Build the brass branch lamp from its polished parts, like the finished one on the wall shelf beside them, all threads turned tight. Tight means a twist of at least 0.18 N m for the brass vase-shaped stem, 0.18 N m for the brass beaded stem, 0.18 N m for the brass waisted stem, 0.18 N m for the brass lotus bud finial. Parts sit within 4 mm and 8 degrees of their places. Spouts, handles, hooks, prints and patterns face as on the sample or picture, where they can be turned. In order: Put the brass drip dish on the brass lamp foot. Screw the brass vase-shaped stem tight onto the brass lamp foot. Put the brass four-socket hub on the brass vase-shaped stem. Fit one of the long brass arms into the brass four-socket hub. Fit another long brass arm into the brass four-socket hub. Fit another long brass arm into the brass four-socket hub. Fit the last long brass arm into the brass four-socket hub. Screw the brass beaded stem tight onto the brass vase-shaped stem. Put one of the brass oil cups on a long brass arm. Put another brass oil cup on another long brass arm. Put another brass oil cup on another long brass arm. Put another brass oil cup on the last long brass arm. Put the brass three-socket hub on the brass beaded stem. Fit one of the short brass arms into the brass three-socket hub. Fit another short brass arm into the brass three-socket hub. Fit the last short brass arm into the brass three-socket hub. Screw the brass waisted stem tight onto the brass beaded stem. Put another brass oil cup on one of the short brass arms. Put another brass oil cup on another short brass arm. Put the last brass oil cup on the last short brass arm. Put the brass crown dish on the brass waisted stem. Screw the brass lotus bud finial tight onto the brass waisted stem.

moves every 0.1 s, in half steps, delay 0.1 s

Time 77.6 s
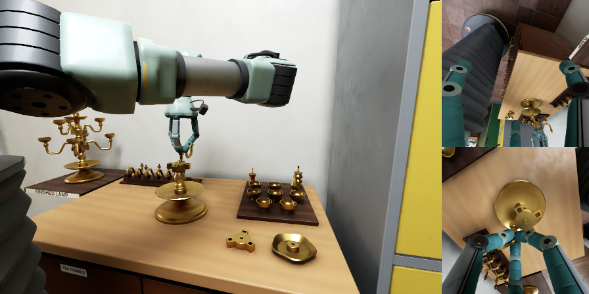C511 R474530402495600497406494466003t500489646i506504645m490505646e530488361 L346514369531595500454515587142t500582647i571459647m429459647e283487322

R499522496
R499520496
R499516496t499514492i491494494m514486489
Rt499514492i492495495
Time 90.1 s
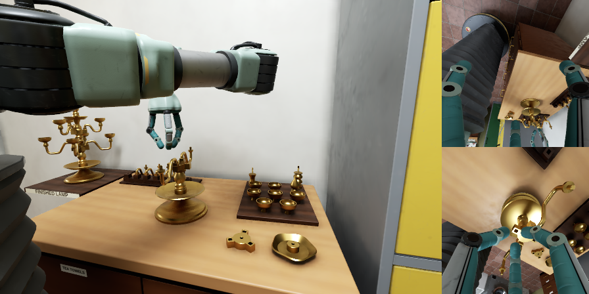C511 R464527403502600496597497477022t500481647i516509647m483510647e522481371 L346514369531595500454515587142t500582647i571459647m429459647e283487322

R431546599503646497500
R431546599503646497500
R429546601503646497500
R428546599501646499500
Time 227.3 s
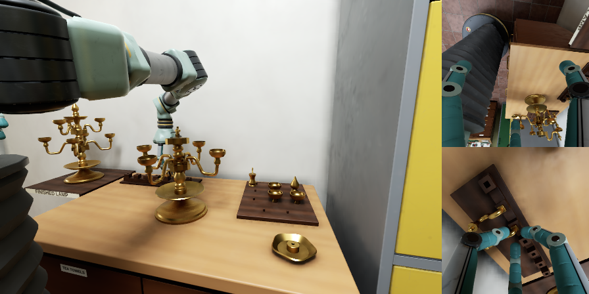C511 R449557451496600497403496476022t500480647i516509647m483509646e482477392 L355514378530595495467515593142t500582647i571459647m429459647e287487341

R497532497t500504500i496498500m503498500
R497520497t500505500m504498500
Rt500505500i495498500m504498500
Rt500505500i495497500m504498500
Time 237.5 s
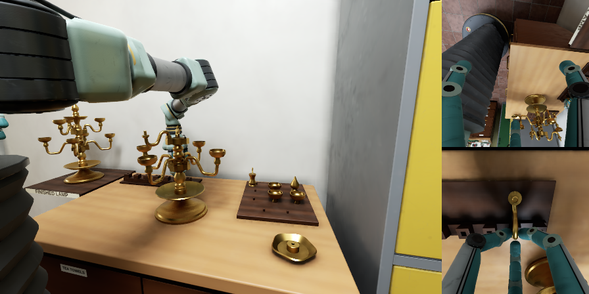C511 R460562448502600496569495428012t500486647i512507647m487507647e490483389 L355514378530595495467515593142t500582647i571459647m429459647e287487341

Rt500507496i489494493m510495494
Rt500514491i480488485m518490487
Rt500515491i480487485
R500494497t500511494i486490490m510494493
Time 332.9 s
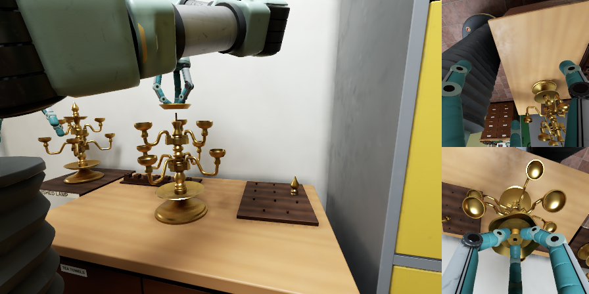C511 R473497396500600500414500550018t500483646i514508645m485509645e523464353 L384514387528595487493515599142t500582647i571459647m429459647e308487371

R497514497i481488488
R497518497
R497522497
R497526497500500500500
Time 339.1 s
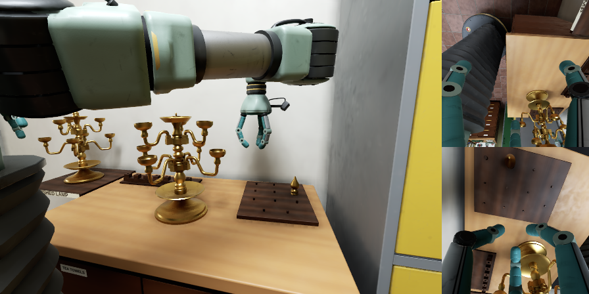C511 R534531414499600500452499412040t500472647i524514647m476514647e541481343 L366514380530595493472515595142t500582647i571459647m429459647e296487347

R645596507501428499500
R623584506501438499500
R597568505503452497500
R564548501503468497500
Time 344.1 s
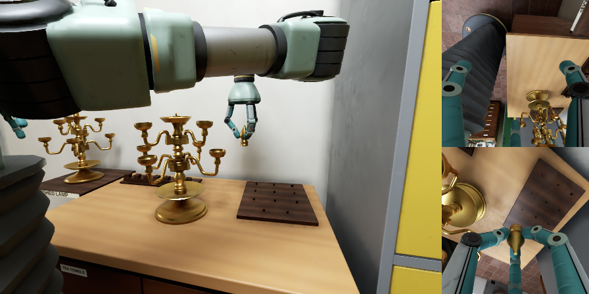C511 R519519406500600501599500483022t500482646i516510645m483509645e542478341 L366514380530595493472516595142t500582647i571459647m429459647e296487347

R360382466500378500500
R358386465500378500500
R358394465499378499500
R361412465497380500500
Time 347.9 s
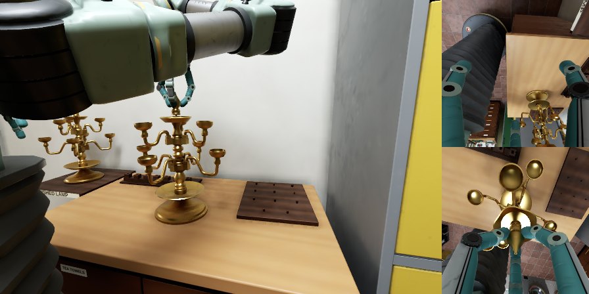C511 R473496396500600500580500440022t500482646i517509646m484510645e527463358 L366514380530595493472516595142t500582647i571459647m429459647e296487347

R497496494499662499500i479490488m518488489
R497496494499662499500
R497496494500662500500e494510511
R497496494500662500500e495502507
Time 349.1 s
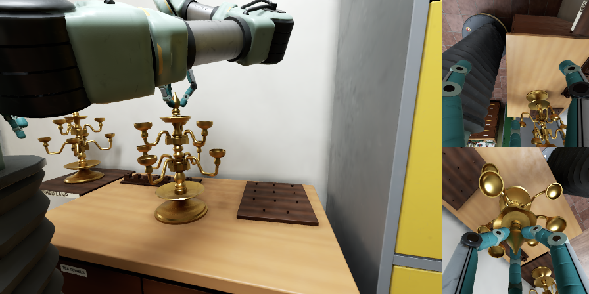C511 R474497396500600500400500499022t500482646i517509646m483509645e527466360 L366514380530595493472515595142t500582647i571459647m429459647e296487347

R496496496500656500500
R497496497500648500500
R497496497500622500500
R497496497500592500500
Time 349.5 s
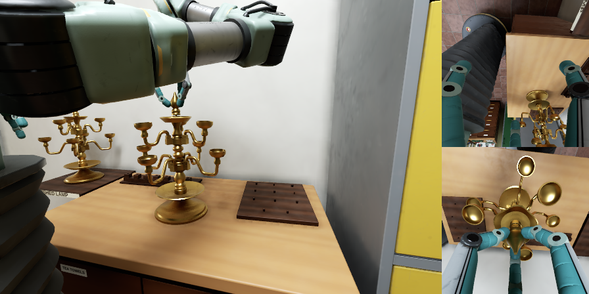C511 R473497396500600500431500572022t500482646i517509646m483509645e527467361 L366514380530595493472515595142t500582647i571459647m429459647e296487347

R497496497500556500500
R497496497500530500500t500515493i480490489m518487489
hold
hold
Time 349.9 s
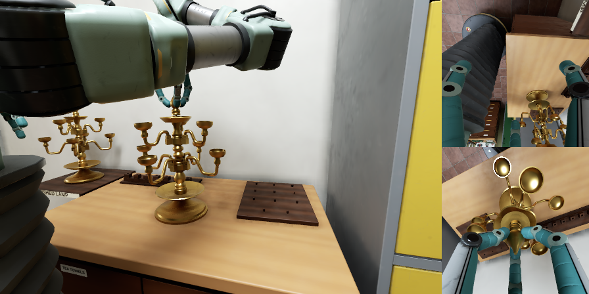C511 R473497396500600500464500593022t500482646i517509646m483509645e526469362 L366514380530595493472515595142t500582647i571459647m429459647e296487347

hold
hold
Rt500512494i486492492m514491492
R497498497500496500500t500504499i495497498m505497498
R497498497500482500500t500499500i501500500m499500500
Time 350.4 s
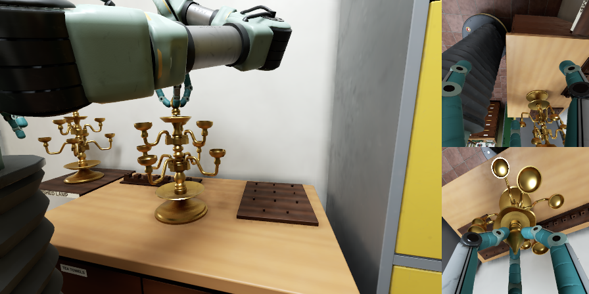C511 R473497396500600500466500594022t500481646i516510646m483509646e526469362 L366514380530595493472515595142t500582647i571459647m429459647e296487347

R497498497500464500500t500498500i502501500m498501500
R497498497500430500500t500497500i503502500m498502500
R497498497500400500500t500496500i504502500m497502500
R499498496500372500500t500493500i506503500m494504500
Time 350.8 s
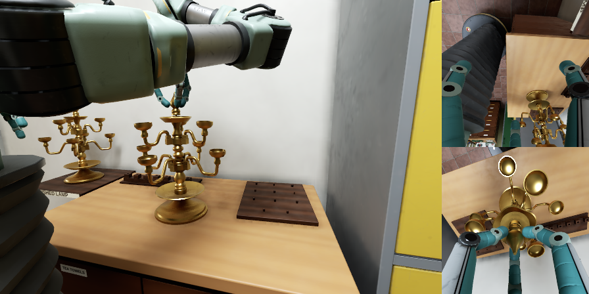C511 R473497396500600500448500585029t500478646i519511646m480510646e526468362 L366514380530595493472515595142t500582647i571459647m429459647e296487347

R499496496501354501500m496503500
R499496496500344500500i504502501
R499496496501340501500m499502501
R497496497500338500500
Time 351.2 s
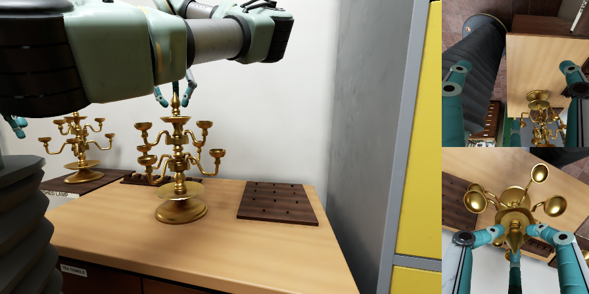C511 R473497396500600500404500528040t500472646i524514646m476513646e527466360 L366514380530595493472515595142t500582647i571459647m429459647e296487347

R499496499500338500500
R499498499500338500500
R497498497500338500500
R497498497501338501500
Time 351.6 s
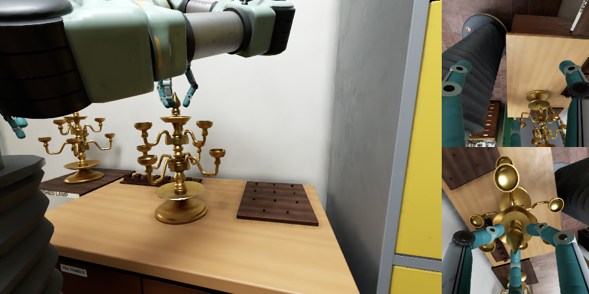C511 R473497396500600499414500448042t500472646i525514647m475515647e527463359 L366514380530595493472515595142t500582647i571459647m429459647e296487347

R499496496500338500500
R499496496500338500500
R499496496500338500500
R497496497500338500500
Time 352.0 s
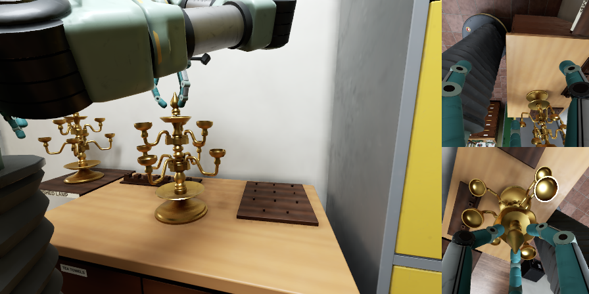C511 R473497396500600500481500402042t500472646i525514647m475515647e527460357 L366514380530595493472515595142t500582647i571459647m429459647e296487347

R497496497501338501500
R499498496501338501500
R499498496501338501500e498480491
R499498496500338500500
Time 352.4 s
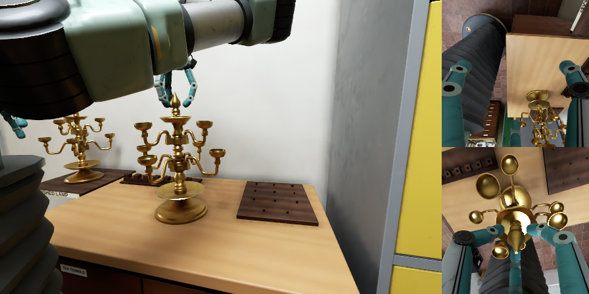C511 R473497396500600500559500420042t500472646i525514647m475515647e527458356 L366514380530595493472515595142t500582647i571459647m429459647e296487347

R499496496500338500500
R497496497500338500500
R499496499500338500500i499500500m501499500
R499498499500338500500t500504499i494497498m506496498
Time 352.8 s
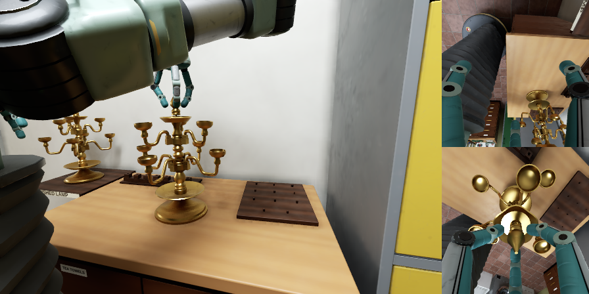C511 R473497396500600500599500490042t500472646i525514647m475515647e527455354 L366514380530595493472515595142t500582647i571459647m429459647e296487347

R500496497500338500500t500502500i498499500m502499500
R499496496500344500500t500504499i494497498m506497498
R499496496500352500500t500502501i499499501m502499501
R497496497500378500500t500504501i497498501m503498501
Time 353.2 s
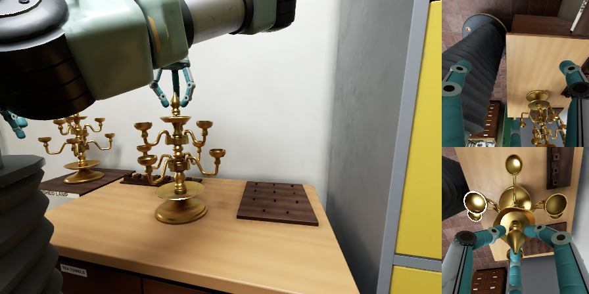C511 R473497396500600500575500566032t500475646i520512646m479512646e527454353 L366514380530595493472516595142t500582647i571459647m429459647e296487347

R497498497500408500500i498498501m503498501
R497498497500444500500t500505500i496498500m504497500
R497498497500474500500t500505498i494497497m506496497
R497496497500504500500t500511495i486492493m515492492
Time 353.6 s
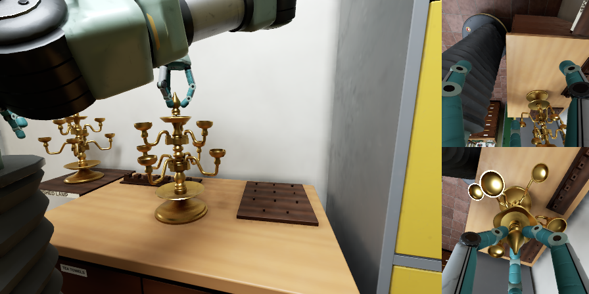C511 R473497396500600500537500593026t500479647i518511647m481510647e527453353 L366514380530595493472515595142t500582647i571459647m429459647e296487347

R497496497500532500500t500509496i488493494m513494493
R499496496500568500500t500509496i488493494m514494493
R499496496500602500500t500510496i486492493m515492493
R497496497500630500500t500510495m515492492
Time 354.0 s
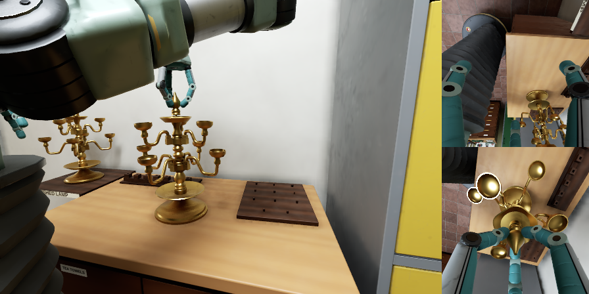C511 R473497396500600500552500586023t500481646i517509646m483510646e527453353 L366514380530595493472515595142t500582647i571459647m429459647e296487347

R497496497500648500500i485493492e497506508
R497496497500656500500
R497496497501660499500
R497494497501662499500t500511495i483492491m516490491
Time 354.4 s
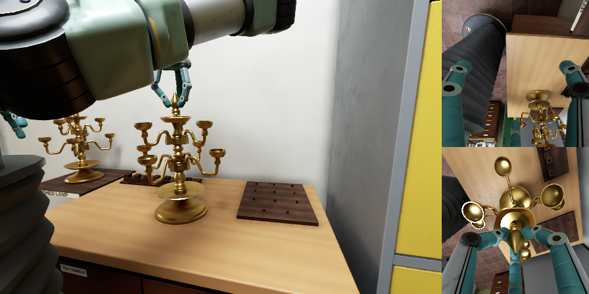C511 R473497396500600500596500529023t500481646i517509646m483510646e527454354 L366514380530595493472515595142t500582647i571459647m429459647e296487347

R497494497501662499500t500513494i481490489m519489489
R499494496500662500500t500515492i478489487m521488487
R499496496500662500500t500516492m522487486
R499496496500662500500
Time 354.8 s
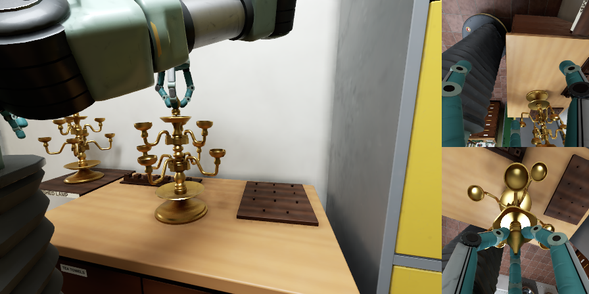C511 R473497396500600500586500449022t500481645i517509646m483509646e528456355 L366514380530595493472516595142t500582647i571459647m429459647e296487347

R497494497500662500500m521487487
R499494496500662500500
R499494496500662500500
R497496494499664499500
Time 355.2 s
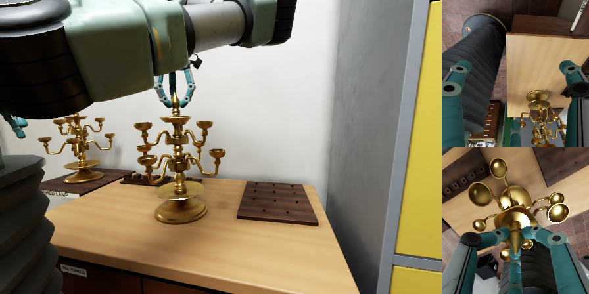C511 R473497396500600500520500402022t500481646i517509646m483509646e528459356 L366514380530595493472516595142t500582647i571459647m429459647e296487347

R496494496499664499500e494508511
R496494496499664499500
R496494496500662500500
R496494496501662499500
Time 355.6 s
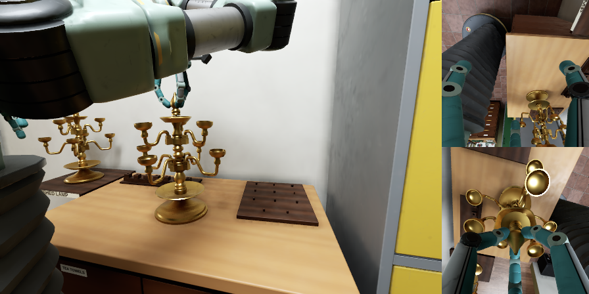C511 R473497396500600499441499419022t500481646i517509646m483509646e528461357 L366514380530595493472516595142t500582647i571459647m429459647e296487347

R496494496501662499500
R496496496500662500500
R496494496500662500500
R497494497500662500500
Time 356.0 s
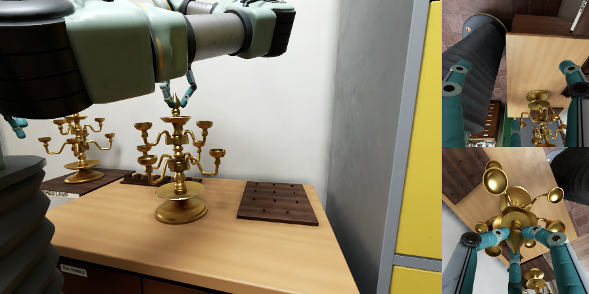C511 R473497396500600500401500489022t500481646i517509646m483508646e527463359 L366514380530595493472515595142t500582647i571459647m429459647e296487347

R497494497500662500500
R497496497500656500500
R497496497500648500500
R497494497500622500500
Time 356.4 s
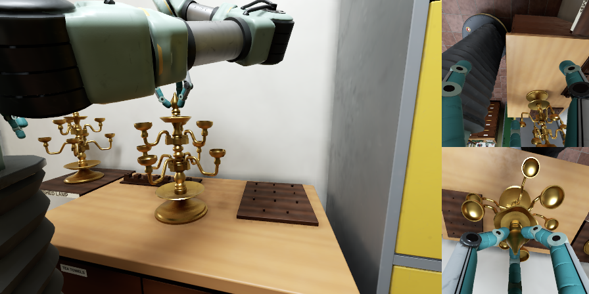C511 R473497396500600500424500565022t500481646i517509646m483509646e527466360 L366514380530595493472515595142t500582647i571459647m429459647e296487347

R497494497500592500500t500513494i481492490m518490490
R497494497500556500500t500510495i484494492m515493492
Rt500512494i482492490m517491491
R496496496500512500500t500510495i484494492m515492492
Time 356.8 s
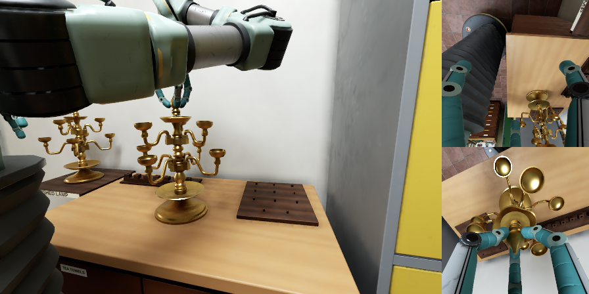C511 R473497396500600500463500593022t500481646i517509646m483509646e527469362 L366514380530595493472515595142t500582647i571459647m429459647e296487347

Rt500511495i484493492
hold
Rt500512495i482492491m517491491
Rt500510496i486494493m514493493
Rt500503499i495498498m505497498
R497494497500496500500t500499500i501500500m499500500
R497496497500484500500t500498500i502501500m498501500
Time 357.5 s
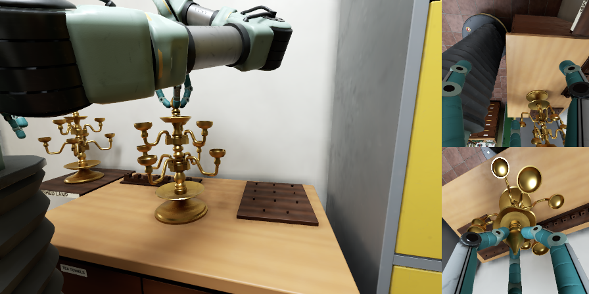C511 R473497396499600500466500594023t500481646i517510646m482509646e527469362 L366514380530595493472515595142t500582647i571459647m429459647e296487347

R497496497500464500500t500497500i503502500m498502500
R499496496500430500500t500496500i504502500m497502500
R499496496500398500500t500493500i506504500m495504500
R500498497500372500500i505503500m495504500
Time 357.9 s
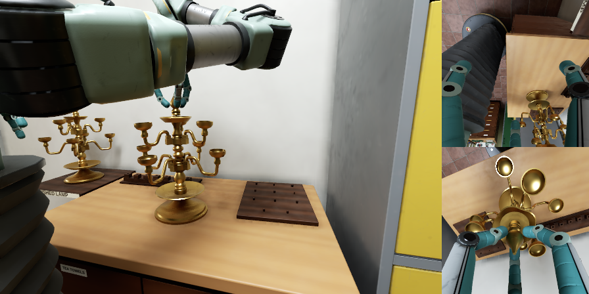C511 R473497396500600500453500588030t500477646i520511646m479511647e527468362 L366514380530595493472515595142t500582647i571459647m429459647e296487347

R500498497500354500500i504502500
R499498499500346500500
R497496497500340500500
R497496497501338501500
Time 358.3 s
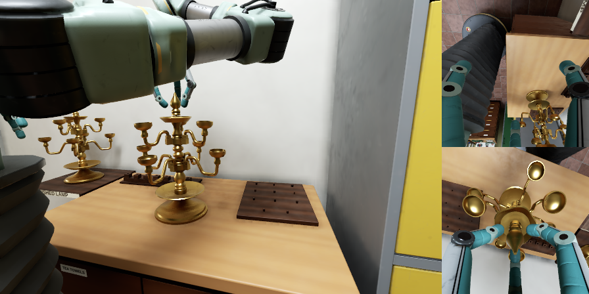C511 R473497396500600499408500538042t500471646i525514646m475514647e527465360 L366514380530595493472515595142t500582647i571459647m429459647e296487347

R497496497501338501500
R499496496501338501500
R499498496500338500500t500499500
R499496496500338500500
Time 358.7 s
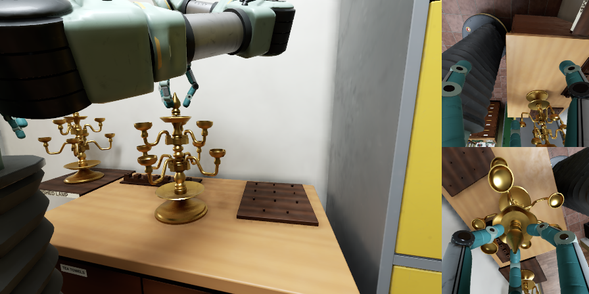C511 R473497396500600500409500458042t500471646i525514646m474515647e527463358 L366514380530595493472515595142t500582647i571459647m429459647e296487347

R497496497500338500500
R497496497500338500500
R497498497501338501500
R499498496501338501500
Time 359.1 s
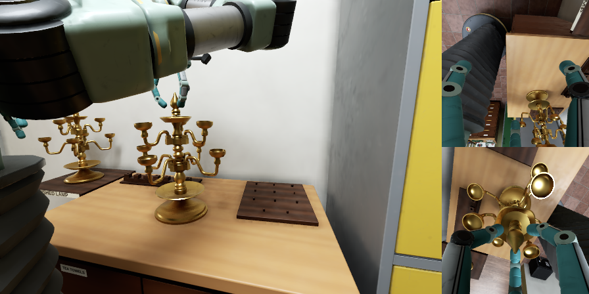C511 R473497396500600499470500405043t500470646i525514646m474515647e527460357 L366514380530595493472515595142t500582647i571459647m429459647e296487347

R499498496501338501500
R499496496500338500500e498478491
R499496496500338500500
R497496497500338500500
